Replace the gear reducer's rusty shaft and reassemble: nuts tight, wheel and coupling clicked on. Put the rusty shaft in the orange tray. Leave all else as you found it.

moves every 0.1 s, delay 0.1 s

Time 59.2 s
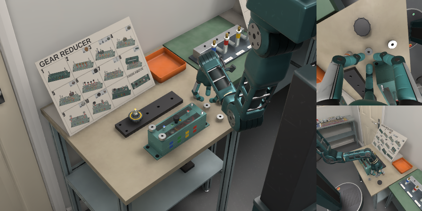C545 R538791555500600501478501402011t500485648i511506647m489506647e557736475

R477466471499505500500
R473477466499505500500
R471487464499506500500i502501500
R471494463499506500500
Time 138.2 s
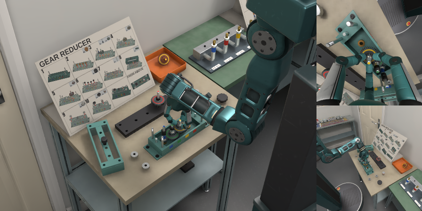C545 R512791523500600500456500410022t500481653i517510653m484509652e556737466

R494473495500487500500m497502500
R488468490500485500500
R478476482500484500500
R470490476500483500500
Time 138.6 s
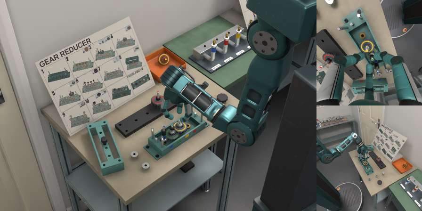C545 R507780518500600500476500403028t500478653i519511653m481511652e556737465

R472502477500483500500
R479511483500483500500
R489520492499484500500
R497525498499484501500t500503500i497498500m502499500
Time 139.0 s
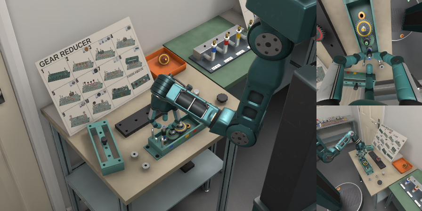C545 R498782511501600501499501400028t500478653i519511653m481511652e555737464

R501520500500486501500t500509500i492495500m507496500
R501512500500490501500t500511500i495497500m509495500
R500506500500495501500t500506500i494497499m504498500
Rt500501499
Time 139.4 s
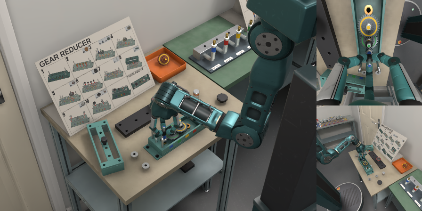C545 R497790511500600500518500402015t500486653i514508653m486508653e559737463

Rt500505497i491495496m507496496
R500501500500500500500t500510494i486492492m513492492
Rt500511494i485491491m515492491
hold
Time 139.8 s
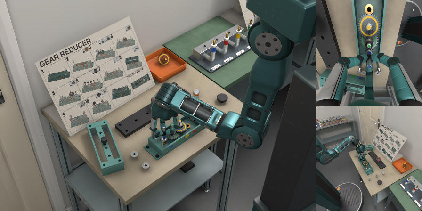C545 R498790511500600500518500402012t500486652i512507652m487508652e559737463

hold
Rt500511495
R500497500500502500500i485491491m514492492
R500491500500506500500
R500483500500511500500i484491491m515492492
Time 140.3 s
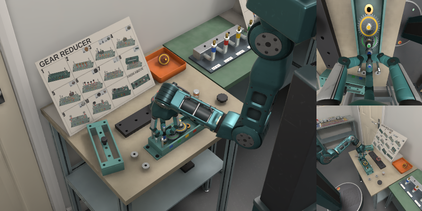C545 R498790511500600500517500401012t500486652i512507652m487508652e559737463

R500476500500514500500t500512494m515491491
R501477501500516500500i484491490
R504485503500517500500
R510495509500517499500
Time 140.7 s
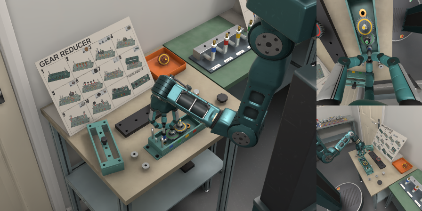C545 R498780511499600500493500400012t500487652i512507652m487508652e555736465

R518504515499516499500
R524511519499516500500
R526517521500517500500
R522517519500515499500
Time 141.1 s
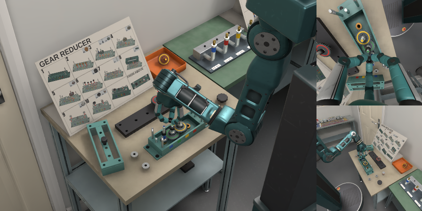C545 R506783518499600500468499405012t500486652i512507652m487508652e555736466

R515512513501512499500
R508506507501508500500
hold
hold
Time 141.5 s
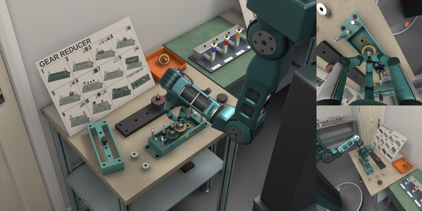C545 R512787523499600500454500411012t500486652i512507652m487508652e555736466

hold
hold
hold
R500503500
R500505500
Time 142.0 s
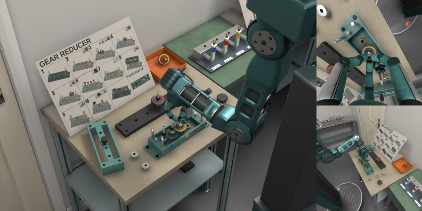C545 R512787523500600500454500411012t500486652i512507652m487508652e555736466

R500504500
R500503500
hold
hold
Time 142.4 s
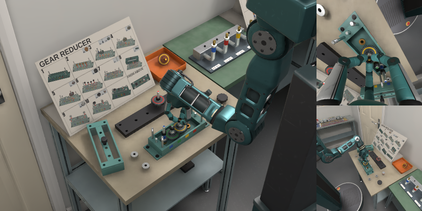C545 R512789523500600500454500411012t500486652i512507652m487508652e556736466

hold
R500504500
R500509500
R500510500
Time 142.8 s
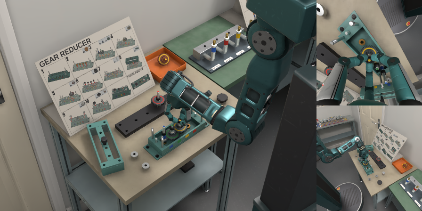C545 R512791523500600500454500411012t500486652i512507652m487508652e556736466

R500507500t500509496i488493494m512493494
Rt500503499i496498498m504498498
R500501500t500499500i501500500m499500500
Rt500499500m499501500
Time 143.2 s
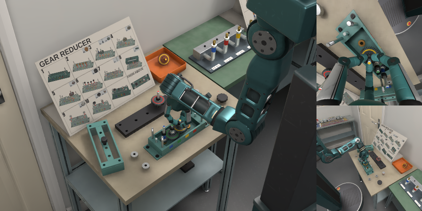C545 R512793523499600500454500411013t500486652i513507652m486508652e556736466

Rt500498500i501501500m499501500
Rt500498500i502501500m498501500
Rt500494500i505503500m495503500
Ri505503500
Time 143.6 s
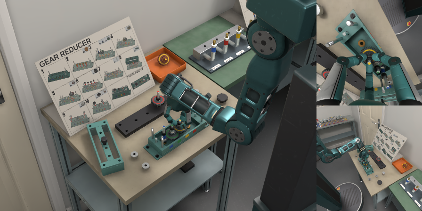C545 R512793523500600500454500411020t500482652i516509653m484510652e556736466

Rt500496500m497501500
hold
hold
hold
R500493500500497500500t500501500i499499500m501499500
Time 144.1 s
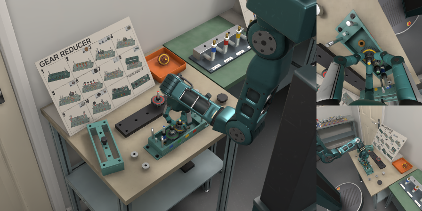C545 R512793523500600500454500411028t500478652i519511653m481511652e556736466

R499484501500493500500t500504499i495497498m504498499
R497475505500490500500t500502500i498499500m501499500
R493471512500487500500t500502499i497498499m502499499
R486479524500486500500t500506498i492495497m508496497
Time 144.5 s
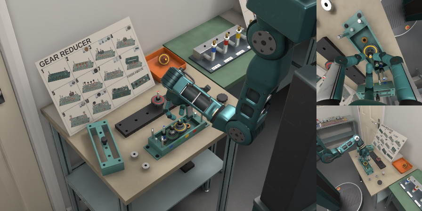C545 R510783526499600500467500405022t500481652i517510652m483510652e555736467

R479490535500486499500t500500501i499500500m500500501
R475497542500486500500t500504499i495497498m504497498
R474499544500485500500t500498501i504502502m497502502
R476500542500485500500
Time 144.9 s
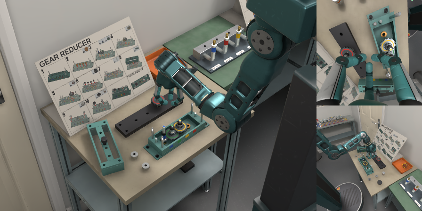C545 R500781543501600499489499401014t500484651i512507651m487508651e544733479

R478500537501486501500
R484500527501489501500
R490499516501492501500
R495500507
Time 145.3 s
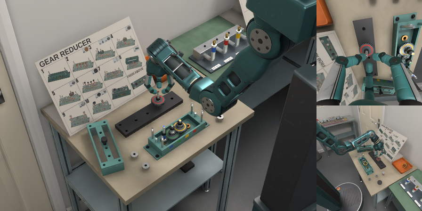C545 R492781555500600500507500400020t500482652i516509652m484509652e537729488

hold
R501500500500500500500
hold
R500500500
hold
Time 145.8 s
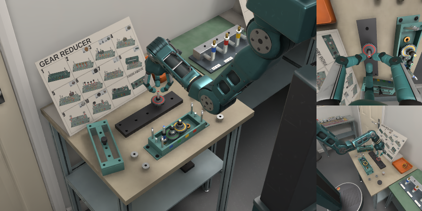C545 R492781555500600500507500400020t500482652i516509652m484509652e537728489

hold
R500505500
R500510500
R500515500
R500516500t500502500i498499500m502499500
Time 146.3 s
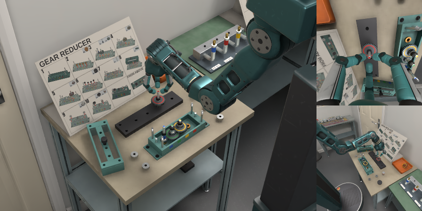C545 R492784556500600500507500400020t500482652i516509652m484509652e537728489

R500512500t500504500i496498500m504498500
R500507500
R500503500t500504500i496498500m504498500
R501501500t500504500i496498500m504498500
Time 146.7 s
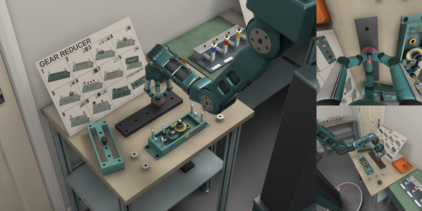C545 R492788556500600500507500400013t500486652i513507652m487507652e537728489

Rt500504500i496498500m504498500
R500500500t500504500i496497500m504497500
Rt500502499i496498498m504498498
Rt500507496i489494493m511494493
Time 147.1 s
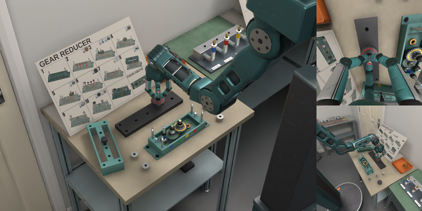C545 R492788556500600500507500400007t500489653i510506653m490506653e537729489

Rt500513492i483490488m517490488
Rt500514491i482489487m518489487
R500498500t500513492
R500493500t500513493m517490488
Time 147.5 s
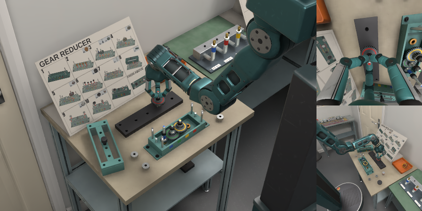C545 R492789556500600500507500400004t500490651i509505652m491505652e537729489

R500485500i483490488
R500478500
R502474498
R507480493
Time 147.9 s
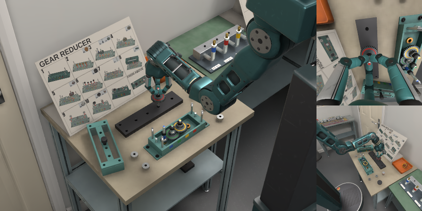C545 R492783556500600500507500400004t500490651i509505652m491505652e537729489

R514490486
R523497478
R530499471
R533499466
